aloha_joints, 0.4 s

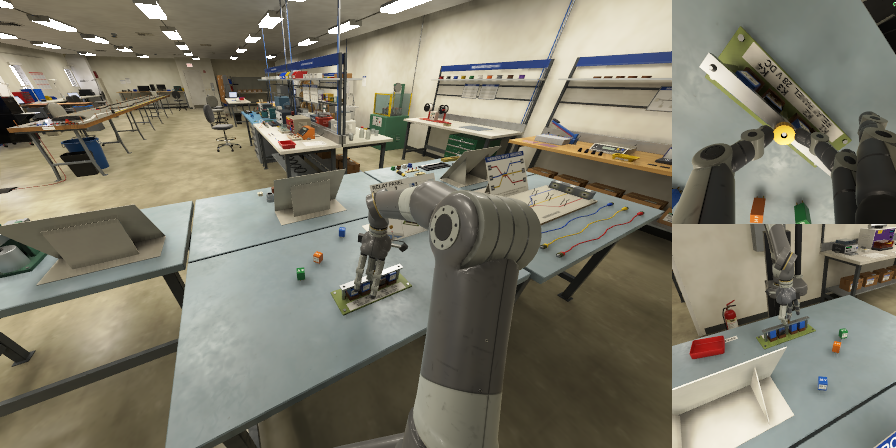R joints 29 26 26 95 -33 73 -167, 609 -86 99, 0 0 -100, -84 54 0, 25, tips 0 -25 175, 30 105 172, 0 23 178, -30 95 177. Torso joints 676. Base. Camera 28 143 697, 83 -13 -54, -15 -99 0
[0.510, 0.453, 0.462, 1.656, -0.579, 1.282, -2.916, 0.17, 0.000, -0.025, 0.175, 0.030, 0.105, 0.172, 0.000, 0.023, 0.178, -0.030, 0.095, 0.177, 0.676, 0.000, 0.000, 0.000]

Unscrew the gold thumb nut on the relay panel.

[0.405, 0.432, 0.319, 1.654, -0.501, 1.274, -2.197, 0.22, 0.000, -0.030, 0.175, 0.030, 0.107, 0.171, 0.000, 0.026, 0.178, -0.030, 0.097, 0.176, 0.676, 0.000, 0.000, 0.000]
